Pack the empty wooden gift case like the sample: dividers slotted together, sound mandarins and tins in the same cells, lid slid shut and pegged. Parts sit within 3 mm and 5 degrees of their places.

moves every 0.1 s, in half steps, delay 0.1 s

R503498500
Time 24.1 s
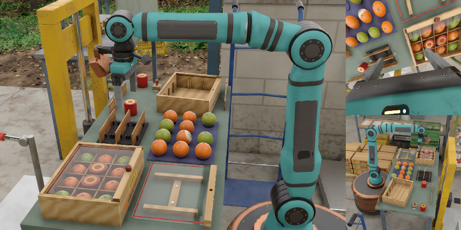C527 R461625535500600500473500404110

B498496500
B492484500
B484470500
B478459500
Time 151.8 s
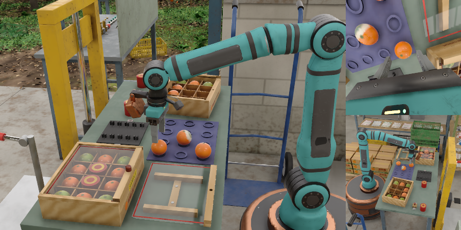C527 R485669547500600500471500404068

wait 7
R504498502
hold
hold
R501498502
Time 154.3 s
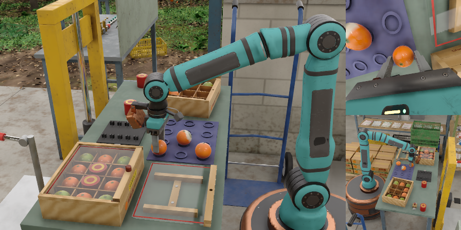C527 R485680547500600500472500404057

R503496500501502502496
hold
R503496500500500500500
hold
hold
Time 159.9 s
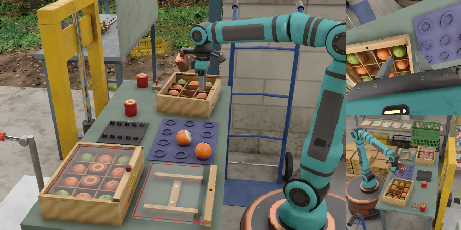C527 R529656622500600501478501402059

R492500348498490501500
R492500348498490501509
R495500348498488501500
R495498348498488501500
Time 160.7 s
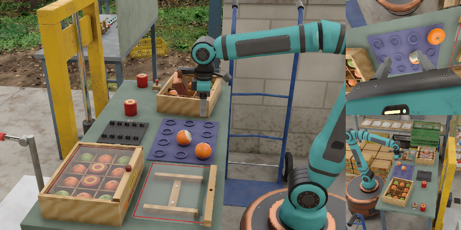C527 R527656571500600501490501401068

R494532376498492501500
R496546395498494501500
R497558430497496500500
R499558458
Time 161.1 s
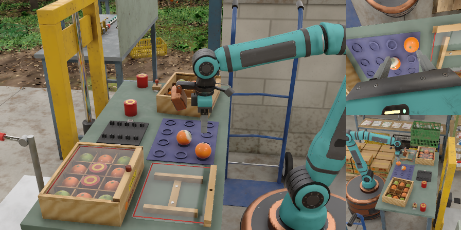C527 R525661545500600501496501400068

R501542482
hold
hold
hold
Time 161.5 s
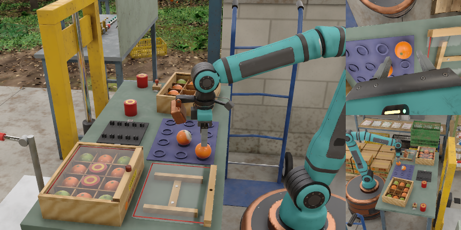C527 R525669540500600500497500400068

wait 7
R501498502
hold
hold
hold
R501520502
R500542500
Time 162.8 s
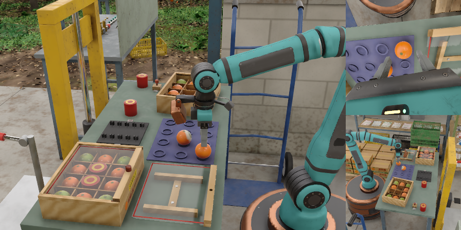C527 R525669540500600500497500400068

R500556500
R502552499
R502534499
hold
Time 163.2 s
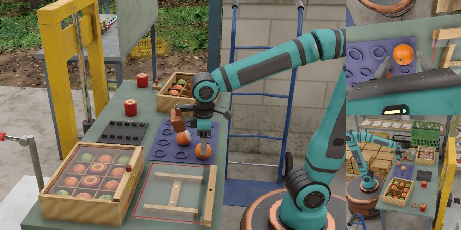C527 R524678540500600500497500400068

hold
hold
R501498502500498500484
hold
hold
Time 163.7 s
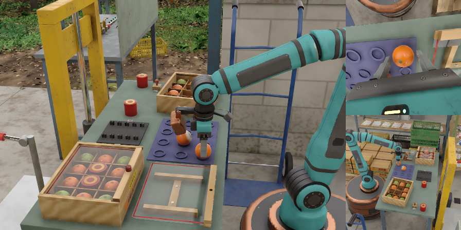C527 R524679540500600500497500400065

hold
hold
R502496499501502502496
hold
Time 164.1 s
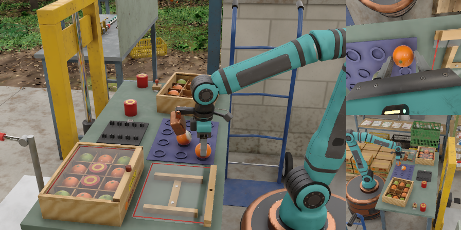C527 R524680540500600500498500400055

R502496499500500500500
R503498500
hold
hold
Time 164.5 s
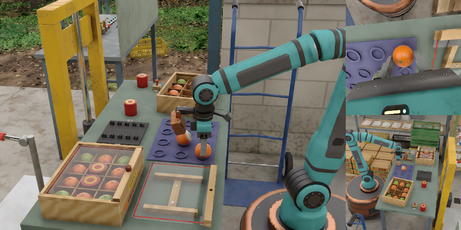C527 R524680540500600500498500400055

R502470499
R501442502
R503406510
R505388526
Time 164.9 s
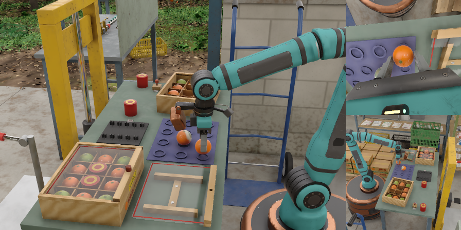C527 R524673540500600500498500400055

R506388558500496500500
R509404588500494500500
R512434619500492500500
R514460638502492499500
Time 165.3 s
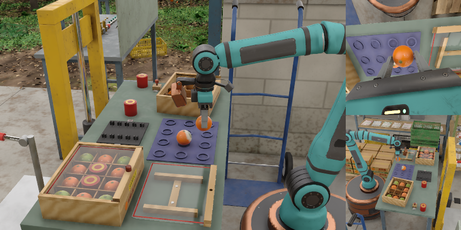C527 R525655551500600499500499400055

R514482648503492500500
R515494652503492500500
R516498653503490500500
R516500656502490499500
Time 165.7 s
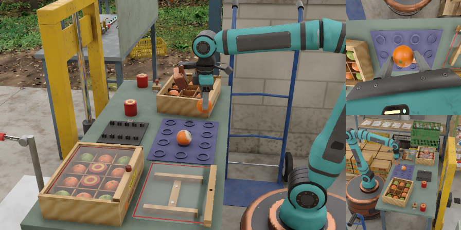C527 R528652577499600499505499400055

R516500656502490499500
R516500656502490499500
R517500655504490499500
R517500655504490499500
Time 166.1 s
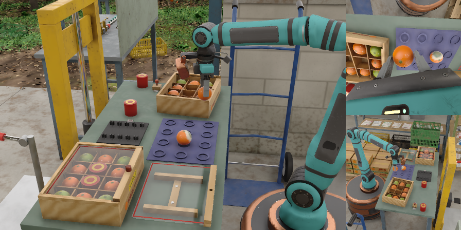C527 R530651605500600499511499401055

R516500653503492500500
R515500655502492499500
R515502655502490499500
R515504652502490499500
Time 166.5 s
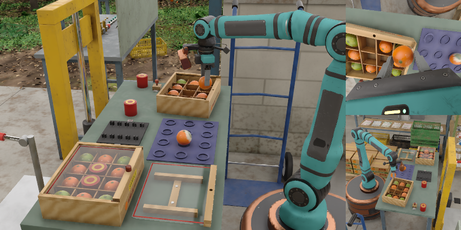C527 R533651632500600500517500401055

R515512645502490499500
R513522633503492500500
R510546603503494500500
R508568570
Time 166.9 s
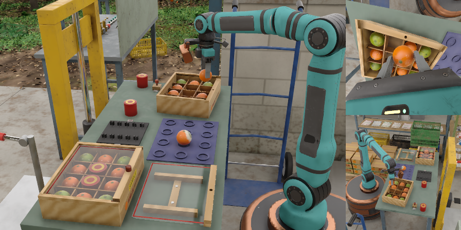C527 R535654658500600500522500402055

R505580534502498499500
R501580512
R503564500
R502548499
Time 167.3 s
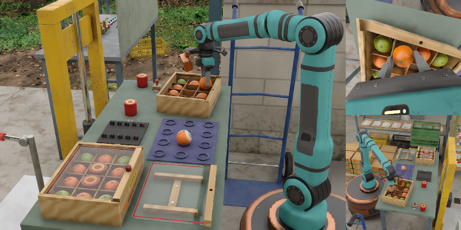C527 R536668664500600500523500403055

R503528498
hold
R500500497
hold
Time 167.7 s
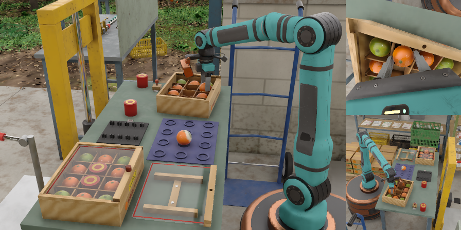C527 R536673664500600500523500403055

hold
hold
hold
R502496496
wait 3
R500498497500500500510
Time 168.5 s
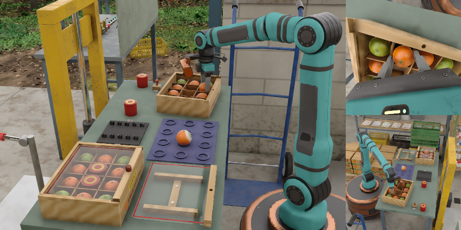C527 R536673664500600500523500403055

R500496497500500500504
hold
R502496499
R502494499
R500474500
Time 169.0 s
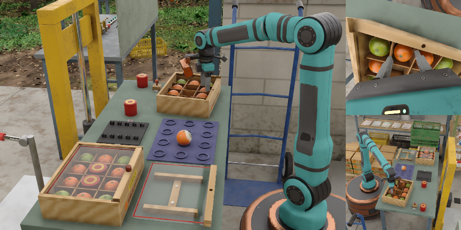C527 R536673664500600500523500403059

R496448498
R480424490500496500500
R460414480500492500500
R425430467500486500500
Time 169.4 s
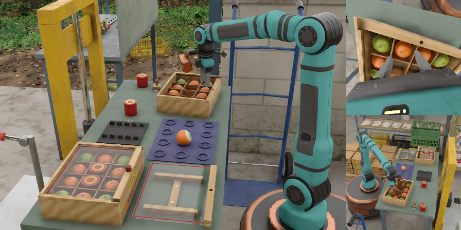C527 R535666664500600500524500403059

R396454456500482500500
R376478449500478500500
R368490445500476500500
R365494442500476503500
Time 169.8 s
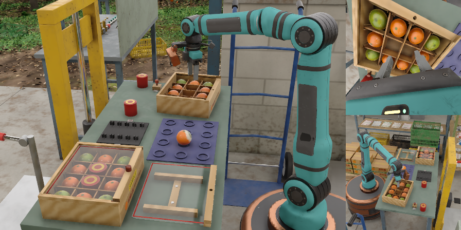C527 R521657659500600500532500405059

R365496442500476503500
R365498442498476501500
R364498443500474500511
R364500443500474500500
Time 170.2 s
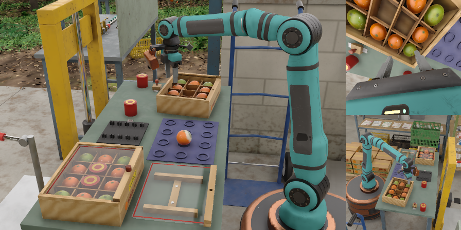C527 R497656649500600501546500411059

R365500442500476503500
R372506444500478503500
R380518448498478501500
R395536454498480501500
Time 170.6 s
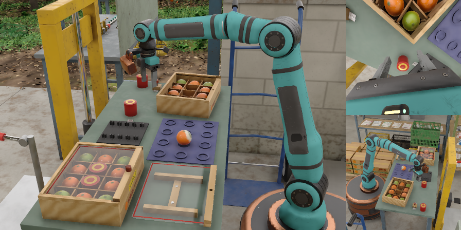C527 R470656638500600501560500420070

R414552463498484501500
R443560475
R470556487501496502500
R491538494
